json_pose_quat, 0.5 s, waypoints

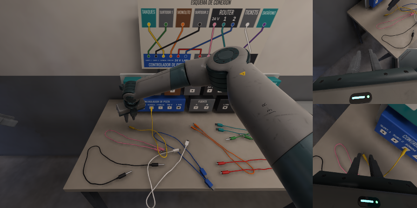R 687 150 87, 37 20 -91, 48 -88 0, 30. L 502 556 244, 47 -33 -82, -57 -82 0, 30. Base. Head 0 36. Camera 140 2 590, 81 0 -59, 0 -100 0
{"right": {"position": [0.687, 0.150, 0.087], "rotation": [0.053, -0.945, -0.244, -0.209], "gripper": 0.030}, "left": {"position": [0.502, 0.556, 0.244], "rotation": [0.092, 0.911, -0.282, 0.287], "gripper": 0.030}, "base": [0.000, 0.000, 0.000], "head": [-0.002, 0.628]}

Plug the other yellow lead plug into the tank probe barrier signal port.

{"right": {"position": [0.693, 0.144, 0.076], "rotation": [0.144, -0.826, -0.483, -0.252]}, "left": {"position": [0.502, 0.555, 0.245]}}
